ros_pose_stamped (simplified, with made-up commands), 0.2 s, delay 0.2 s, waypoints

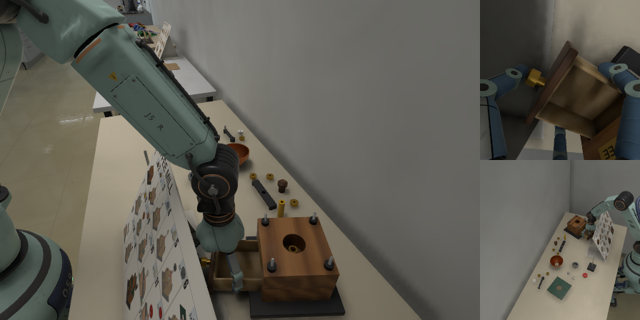R 393 -149 806, -1 0 -100, 93 -38 -1, 104, tips 0 -54 147, 54 32 147, -54 32 147. Base. Camera 316 -458 1303, 30 76 -57, 93 -37 -1
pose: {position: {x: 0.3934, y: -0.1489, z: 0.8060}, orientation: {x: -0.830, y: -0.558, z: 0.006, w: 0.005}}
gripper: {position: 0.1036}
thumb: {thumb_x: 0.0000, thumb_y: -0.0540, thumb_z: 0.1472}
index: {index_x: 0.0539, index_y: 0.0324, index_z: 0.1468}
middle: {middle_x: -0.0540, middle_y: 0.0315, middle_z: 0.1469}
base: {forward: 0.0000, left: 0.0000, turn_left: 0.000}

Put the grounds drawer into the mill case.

pose: {position: {x: 0.4190, y: -0.1617, z: 0.8047}, orientation: {x: -0.820, y: -0.573, z: 0.003, w: -0.004}}
gripper: {position: 0.0894}
thumb: {thumb_x: 0.0000, thumb_y: -0.0481, thumb_z: 0.1472}
index: {index_x: 0.0262, index_y: 0.0258, index_z: 0.1449}
middle: {middle_x: -0.0258, middle_y: 0.0254, middle_z: 0.1450}
base: {forward: 0.0002, left: -0.0003, turn_left: 0.000}
